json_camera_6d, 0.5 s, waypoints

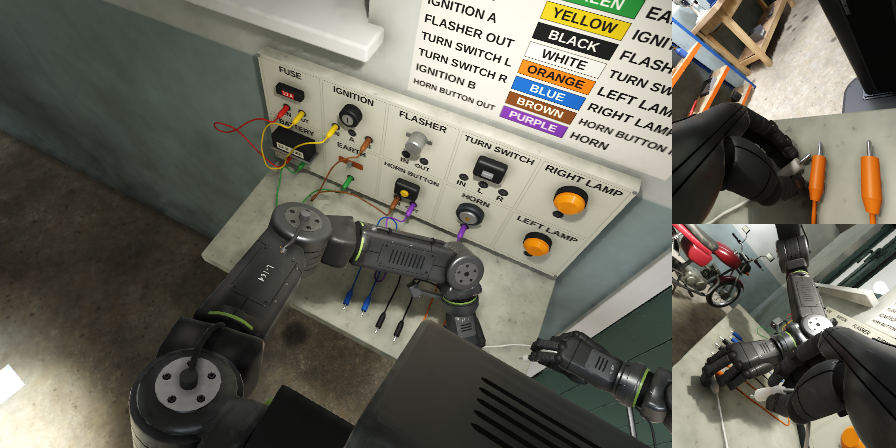R 339 222 727, -33 15 93, -74 -66 -16, 4, tips 12 30 105, 20 47 105, 5 46 105, -9 36 47, -18 35 43. L 223 249 856, 1 54 84, -23 -82 53, 15, tips 13 -25 105, 20 -53 105, 5 -53 105, -8 -34 55, -18 -33 50. Base. Camera 868, -1 -54 -84
{"right": {"position": [0.339, 0.222, 0.727], "rotation": [-0.587, 0.737, -0.334, -0.737, -0.658, -0.156], "gripper": 0.004, "thumb": [0.012, 0.030, 0.105], "index": [0.020, 0.047, 0.105], "middle": [0.005, 0.046, 0.105], "ring": [-0.009, 0.036, 0.047], "little": [-0.018, 0.035, 0.043]}, "left": {"position": [0.223, 0.249, 0.856], "rotation": [-0.973, 0.196, -0.120, -0.230, -0.818, 0.528], "gripper": 0.015, "thumb": [0.013, -0.025, 0.105], "index": [0.020, -0.053, 0.105], "middle": [0.005, -0.053, 0.105], "ring": [-0.008, -0.034, 0.055], "little": [-0.018, -0.033, 0.050]}, "base": [0.000, 0.000, 0.000]}

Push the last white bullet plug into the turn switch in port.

{"right": {"position": [0.339, 0.222, 0.727], "rotation": [-0.587, 0.737, -0.334, -0.736, -0.658, -0.157], "gripper": 0.000, "thumb": [0.012, 0.040, 0.102], "index": [0.019, 0.042, 0.103], "middle": [0.005, 0.042, 0.103], "ring": [-0.009, 0.035, 0.047], "little": [-0.018, 0.034, 0.043]}, "left": {"position": [0.223, 0.250, 0.857], "rotation": [-0.973, 0.197, -0.120, -0.231, -0.818, 0.527], "gripper": 0.000, "thumb": [0.013, -0.032, 0.105], "index": [0.020, -0.044, 0.106], "middle": [0.005, -0.046, 0.105], "ring": [-0.008, -0.034, 0.055], "little": [-0.018, -0.033, 0.049]}, "base": [0.000, 0.000, 0.000]}
